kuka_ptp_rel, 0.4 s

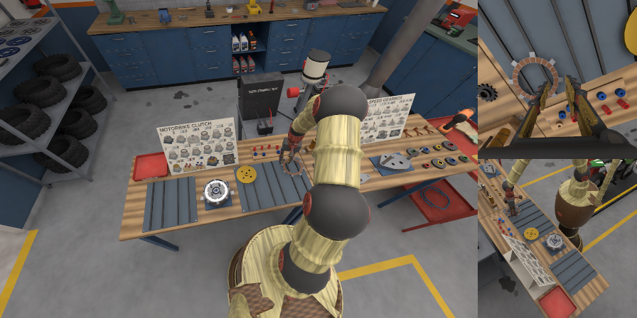R joints 23 23 37 87 1 33 -1, 557 -215 54, 0 1 -100, 39 92 1, 36. Torso joints 321. Base. Camera 49 173 926, 55 -11 -83, -20 -98 0

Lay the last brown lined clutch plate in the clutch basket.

PTP_REL {A1 -0.03, A2 0.48, A3 -0.12, A4 -0.44, A5 -0.22, A6 0.41, A7 0.76}
